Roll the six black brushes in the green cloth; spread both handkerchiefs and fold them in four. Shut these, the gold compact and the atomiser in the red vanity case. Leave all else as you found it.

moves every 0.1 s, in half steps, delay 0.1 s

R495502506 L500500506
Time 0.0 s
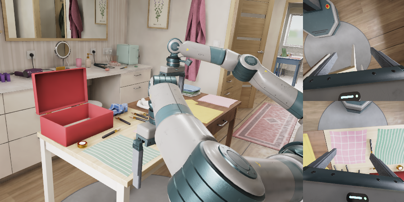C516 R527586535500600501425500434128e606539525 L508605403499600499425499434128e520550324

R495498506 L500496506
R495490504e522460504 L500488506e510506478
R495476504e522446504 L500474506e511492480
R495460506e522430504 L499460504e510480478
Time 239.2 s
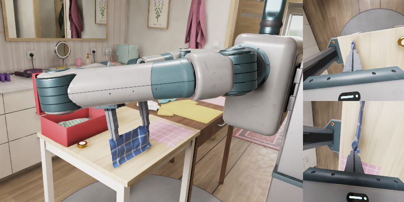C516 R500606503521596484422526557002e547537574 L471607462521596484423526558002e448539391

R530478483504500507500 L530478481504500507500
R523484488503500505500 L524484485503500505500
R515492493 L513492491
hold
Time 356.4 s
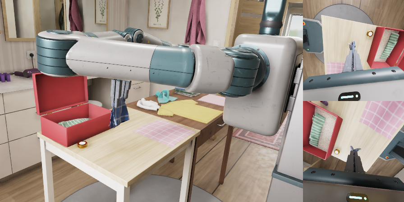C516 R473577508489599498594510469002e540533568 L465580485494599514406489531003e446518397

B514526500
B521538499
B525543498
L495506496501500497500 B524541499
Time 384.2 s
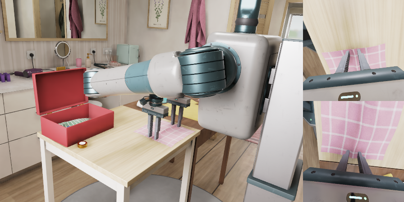C516 R543633569500600500421500561031e621545594 L509633525500600500421500561025e453553464

hold
hold
R502508499500500500493 L501508497500500500493
R502506499
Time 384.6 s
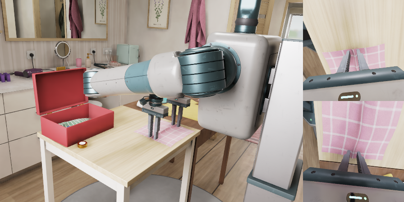C516 R543633569500600500421500561018e621545594 L509633525500600500421500561018e453553463

R502506499500500500494 L501506497500500500494
hold
R500508500500500500494 L501506497500500500494
R500506500500500500494 L501508497500500500494
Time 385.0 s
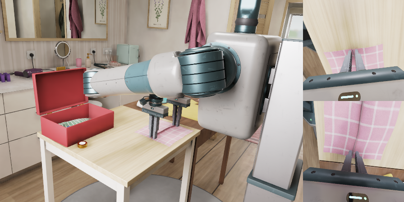C516 R543633569500600500421500561005e621545594 L509633525500600500421500561004e453553463

hold
L501506497
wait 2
R502508499 L501508497500500500495
hold
R502506499
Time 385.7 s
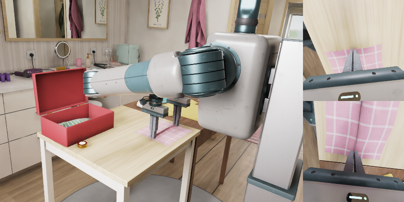C516 R543633569500600500421500561005e620545594 L509633525500600500421500561002e453553463

hold
L501506497
hold
hold
R500508500 L501508497
hold
R500506500
hold
hold
L501506497
hold
R502508499
L502508499
R502506499
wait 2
L501506497
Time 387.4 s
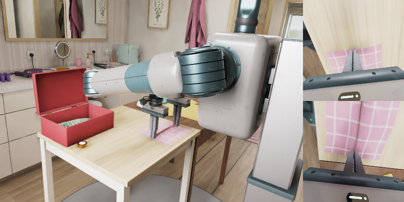C516 R543633569500600500420500561005e621545594 L509633525500600500421500561002e453553463

R500508500
hold
L501508497
R500506500
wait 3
L501506497
R502508499
hold
R502506499 L502508499
hold
hold
R500508500
L501506497
hold
R500506500
L501508497
hold
hold
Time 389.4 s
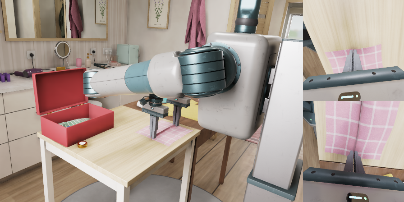C516 R543633569500600500421500561005e620545594 L509633525500600500421500561002e453553463

hold
R502508499
hold
L502506499
R500506500
L501508497
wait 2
R500504500 L501504497
R502502499 L501502497
R502500499 L502500499
R502496499500502500495 L502498499
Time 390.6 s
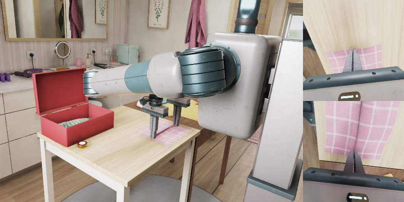C516 R543633569500600500420500561004e621545594 L509633525500600500421500561002e453553463

R500494500 L502494499
R500494500 L501492497503500501500
hold
R501498497
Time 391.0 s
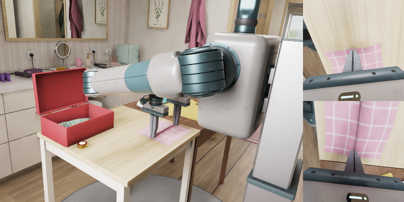C516 R543632569500600500421500561002e621544594 L509632525500600500421500561002e453552463

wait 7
L502502499
hold
hold
R502492499 L500494500
R501482497500498500500 L499484498
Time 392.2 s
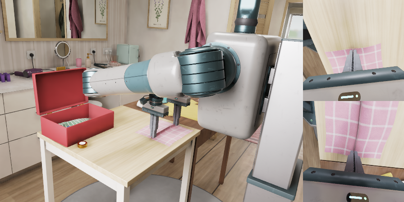C516 R543631569500600500421500561002e621544594 L509632525500600501421500561002e453552463

R501468497 L501470497498498501500
R501458497 L501458497
R501452497500498500500 L502452496
R501448497 L500448496
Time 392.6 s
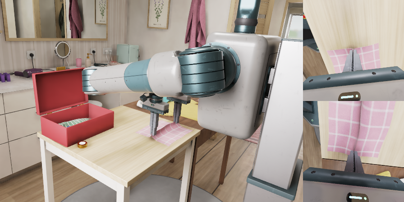C516 R543627569500600500421500561002e622543594 L509628525500600500420500560002e452550464

R498448494500498500500 L500448493500498500500
R499448491500498500500 L499448491
R496446486499498498500 L496446486499498498500
R497446481498498497500 L497446481495498496500
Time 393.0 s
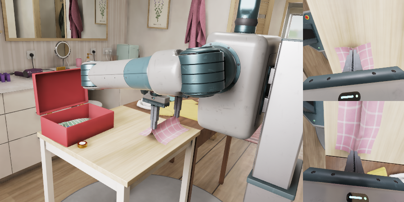C516 R542618569500600500420500560002e622539594 L509619524500600500420500560002e451545464

R493444474497498495500 L495446474494500494500
R492444469496500493500 L494446468494500494500
R492446465496500493500e462476508 L492446462496500493500
R490450459496500493500 L489450457496500493500
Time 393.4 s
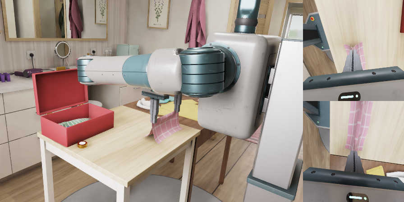C516 R541609565502600498419503559002e619537595 L508610521502600498420503560002e448540462

R486458445495500492500 L486458445496500493500
R483468433495500492500 L483470433493500493500
R479480423495500492500 L479480423493500493500e457484440
R478490417495500492500 L476490415493500493500
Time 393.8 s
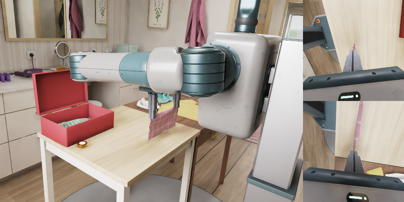C516 R539601557506600495420507559002e611535597 L506602513506600496420507559002e443537456

R477496413495500492500 L477494413493500493500
R477498413495500492500 L476496411493500493500
R477498413493500493500e407504493 L476498411492500491500
R477498413493500493500e405500490 L476498411493500493500
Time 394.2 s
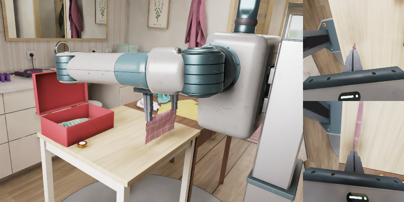C516 R535600543511599493420513559002e597537597 L501600499510599492420513559002e436536444

R477498413493500493500 L477498413493500493500
R477498413493500493500 L477498413493500493500
R477498413493500493500 L477498413493500493500
R478498414493500493500 L478498414493500493500
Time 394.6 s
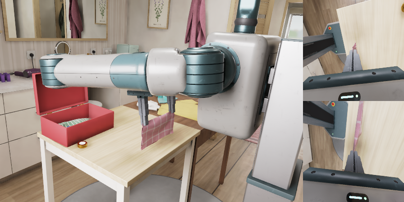C516 R530599529515598489421518558002e581538595 L497600485515598489421518558002e430537431

R481498426496500493500 L481498426494500494500
R487498442497500495500 L485500443494500494500
R494500466 L492500465
R499502484
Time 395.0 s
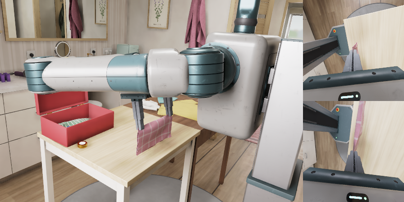C516 R527598516519597487422523558002e567540591 L493599472518597486422523558002e426538418

R502502496
hold
hold
hold
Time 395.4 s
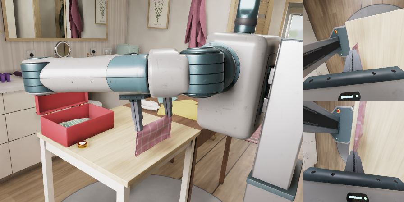C516 R526598514519597486422524558002e565540590 L493599470519597485422525558002e426538416

hold
hold
R504502502 L506500501
hold
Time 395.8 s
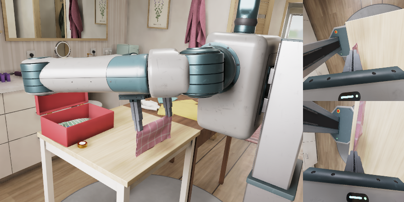C516 R526598514519597486422524558002e565540590 L492599470519597485422525557002e426538416

R504502502
L503502501
hold
hold
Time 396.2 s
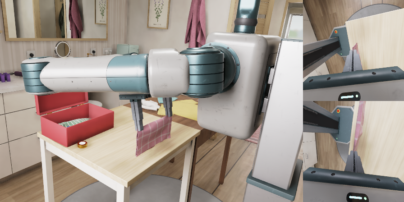C516 R526598514519597486422524558002e565540590 L493599470519597485422525558002e426538416

hold
R512504492498500497500 L511502491498500497500
R520504480496500493500 L520502480496500493500
R536506463490500488500 L533504462492500488500
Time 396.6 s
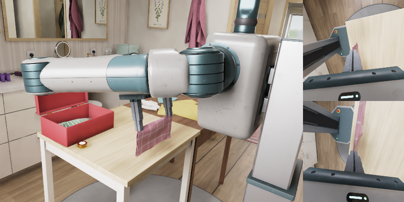C516 R526598514520597486422524558002e565540590 L493599470520597485422525557002e426538416

R544506450488498484500 L543506449490500485500
R551506443485500481500 L550508441488500481500
R554506439487500480500 L554508439485500481500
R554508439484500479500e480518487 L554508439484500479500
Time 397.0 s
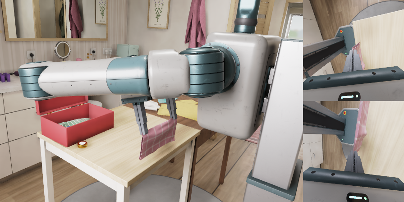C516 R532599507527594480424534556002e563543589 L499600462527594480424533556002e425541413

R551514443485500481500e484526486 L552514440484500479500
R542526454488500484500e491528489 L541526452488500484500
R532540468491500489500 L531540466492500488500
R518550484496500493500 L517550482
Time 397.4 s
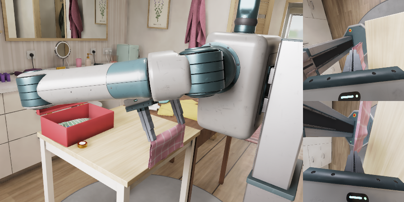C516 R540601497537589473428546553002e561548587 L507602453537589473429546553002e426546409

R510556494 L509556492498500497500
R502558499499500498500 L502556499
R499558503499500498500 L498556504497500499500e506524494
R491552508499500498500 L492552510499500498500e505516497
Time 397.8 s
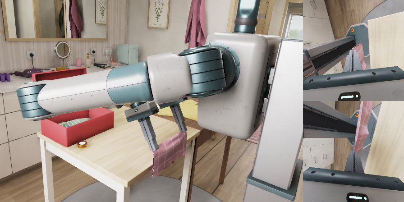C516 R542609495540587471430550552002e562555586 L509610450540587471430549552002e427553406

R484546515499500498500 L484546515499500498500
R475538521498500497500 L475538521498500497500
R470534524498500497500 L470532524
R469530525496500498500 L469528525498500497500
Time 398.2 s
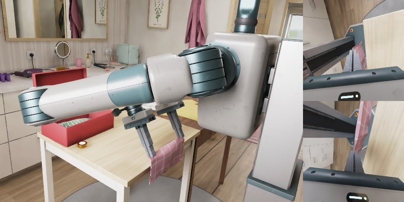C516 R540617497542586470431551551002e563559585 L506618452541586470431551551002e428556406

R467528526496500498500 L469526525498500497500
R467526526498500497500 L467526526498500497500
R467526526498500497500 L467526526496500498500
R467526526498500497500 L465526527
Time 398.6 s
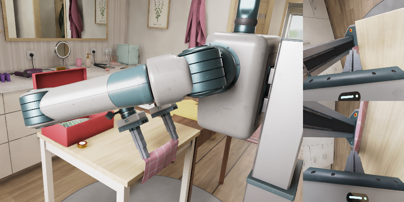C516 R534622501543584468432554550002e563561584 L501622457544584469432554550002e429558406

R467526526 L465524527496500498500
R463522528499500498500 L463520528
R460518530 L462518529499500498500
R458516531499500498500 L459514533
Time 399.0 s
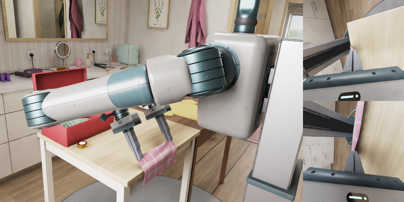C516 R528626506545583467433556549002e562562583 L494626461545583467433556549002e429559408

R457512533 L458512534
R457510533 L456510535500500500500
R455510534 L455510534
R458510534500500500500 L455508534
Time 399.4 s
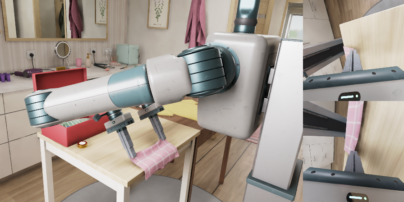C516 R520628511546582466434557549002e559562582 L487628467546582467434557549002e430559411

R458510534 L457508533500500500500
R457508533 L458508534
R457508533500500500500 L458508534
R458506531 L460506530e501486528
